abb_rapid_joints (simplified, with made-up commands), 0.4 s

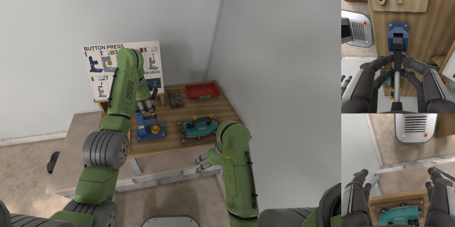R joints 0 -59 87 90 105 165 15, 335 -197 98, 0 0 -100, 0 100 0, 126, tips 18 -74 147, 18 74 147, -18 74 147, -18 -74 147. L joints -8 20 78 20 123 154 -46, 589 95 213, 2 -13 -99, 99 14 0, 9, tips 19 11 146, 18 -14 146, -18 -13 146, -18 12 145. Torso joints 677. Base. Camera 111 -3 713, 66 -2 -75, -3 -100 0
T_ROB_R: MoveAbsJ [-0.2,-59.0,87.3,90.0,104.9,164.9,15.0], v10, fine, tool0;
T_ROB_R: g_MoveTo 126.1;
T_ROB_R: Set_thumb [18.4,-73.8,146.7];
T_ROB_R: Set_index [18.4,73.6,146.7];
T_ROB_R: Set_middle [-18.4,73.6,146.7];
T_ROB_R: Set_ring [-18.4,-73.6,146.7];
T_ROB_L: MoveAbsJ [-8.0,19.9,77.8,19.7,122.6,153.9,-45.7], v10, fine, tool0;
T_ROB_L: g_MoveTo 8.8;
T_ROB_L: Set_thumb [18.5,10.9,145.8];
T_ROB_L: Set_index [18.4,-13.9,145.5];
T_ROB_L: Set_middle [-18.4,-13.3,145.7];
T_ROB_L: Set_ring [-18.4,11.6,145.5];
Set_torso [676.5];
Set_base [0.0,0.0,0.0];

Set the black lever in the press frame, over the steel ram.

T_ROB_R: MoveAbsJ [-0.2,-59.0,87.3,90.1,104.9,164.9,15.1], v10, fine, tool0;
T_ROB_L: MoveAbsJ [-8.1,19.1,76.5,21.5,123.5,152.7,-44.8], v30, fine, tool0;
T_ROB_L: g_MoveTo 0.0;
T_ROB_L: Set_thumb [18.7,-21.2,124.8];
T_ROB_L: Set_index [18.4,31.0,112.5];
T_ROB_L: Set_middle [-18.4,30.3,112.4];
T_ROB_L: Set_ring [-18.4,-31.6,113.6];
